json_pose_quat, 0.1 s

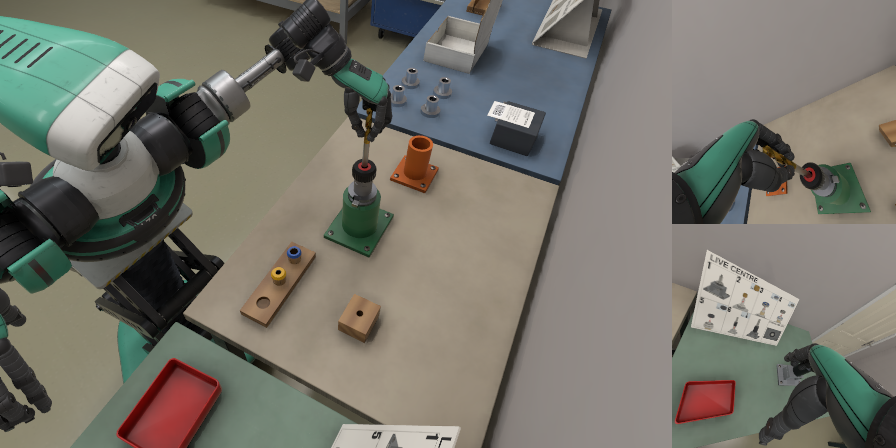R 414 -294 1234, 0 0 -100, 93 -36 0, 96, tips 15 -12 123, 21 106 124, 4 106 125, -13 107 122, -28 104 102. L 459 325 1169, 6 1 -100, -91 -42 -6, 4, tips 15 -37 125, 24 -57 126, 6 -55 125, -10 -41 61, -22 -40 55. Base. Camera 796 -253 1708, -36 52 -78, 81 59 1
{"right": {"position": [0.414, -0.294, 1.234], "rotation": [0.001, 0.825, 0.565, -0.001], "gripper": 0.096, "thumb": [0.015, -0.012, 0.123], "index": [0.021, 0.106, 0.124], "middle": [0.004, 0.106, 0.125], "ring": [-0.013, 0.107, 0.122], "little": [-0.028, 0.104, 0.102]}, "left": {"position": [0.459, 0.325, 1.169], "rotation": [0.019, -0.841, 0.540, -0.024], "gripper": 0.004, "thumb": [0.015, -0.037, 0.125], "index": [0.024, -0.057, 0.126], "middle": [0.006, -0.055, 0.125], "ring": [-0.010, -0.041, 0.061], "little": [-0.022, -0.040, 0.055]}, "base": [0.000, 0.000, 0.000]}

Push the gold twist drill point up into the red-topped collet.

{"left": {"position": [0.459, 0.325, 1.152], "rotation": [0.018, -0.841, 0.540, -0.022], "gripper": 0.000, "thumb": [0.016, -0.043, 0.123], "index": [0.023, -0.053, 0.125], "middle": [0.006, -0.054, 0.125], "ring": [-0.010, -0.041, 0.060], "little": [-0.021, -0.040, 0.055]}}
